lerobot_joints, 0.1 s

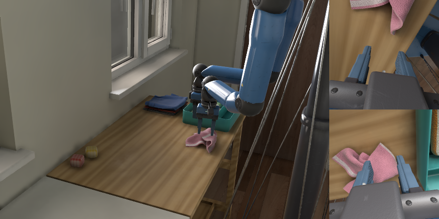R joints 1 2 86 -1 -88 -1, 443 -222 111, 0 -1 -100, 1 -100 1, 45. L joints -46 1 89 -1 -89 -30, 333 -40 119, 1 0 -100, -97 -24 -1, 47. Torso joints 841. Base. Camera -154 1469 875, 39 -84 -39, -90 -43 4
{"right_j1.pos": 0.6, "right_j2.pos": 1.7, "right_j3.pos": 86.0, "right_j4.pos": -0.7, "right_j5.pos": -87.9, "right_j6.pos": -1.0, "right_grip.pos": 48, "left_j1.pos": -45.8, "left_j2.pos": 0.7, "left_j3.pos": 88.7, "left_j4.pos": -0.7, "left_j5.pos": -89.0, "left_j6.pos": -30.2, "left_grip.pos": 50, "t1.pos": 841.1, "forward.pos": 0.0, "left.pos": 0.0, "turn_left.pos": 0.0}

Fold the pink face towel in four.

{"right_j1.pos": 0.5, "right_j2.pos": 1.4, "right_j3.pos": 84.9, "right_j4.pos": 0.0, "right_j5.pos": -86.2, "right_j6.pos": -0.9, "right_grip.pos": 48, "left_j1.pos": -48.2, "left_j2.pos": 1.5, "left_j3.pos": 85.0, "left_j4.pos": -0.2, "left_j5.pos": -86.4, "left_j6.pos": -30.8, "left_grip.pos": 50, "t1.pos": 841.1, "forward.pos": 0.0, "left.pos": 0.2, "turn_left.pos": 0.0}
